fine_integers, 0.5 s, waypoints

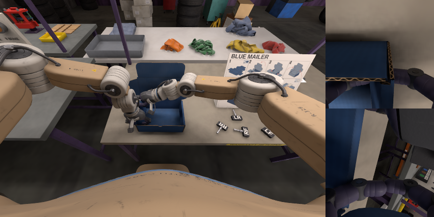R 436 157 99, 10 83 -54, -20 55 81, 0, tips 0 -1 123, 0 12 130. L 355 118 26, 9 -6 -99, 0 100 -6, 19, tips 0 18 130, 0 -17 129. Base. Head 0 55. Camera 91 0 550, 57 0 -82, 0 -100 0
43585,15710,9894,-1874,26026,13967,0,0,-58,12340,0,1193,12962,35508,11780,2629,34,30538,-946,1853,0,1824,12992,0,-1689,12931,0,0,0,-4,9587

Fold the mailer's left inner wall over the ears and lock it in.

43554,16282,11220,-1742,26015,14265,0,0,-231,12331,0,-692,11998,35543,11923,2649,-138,30432,-2811,293,0,176,11745,0,763,11783,-9,1,0,-4,9585
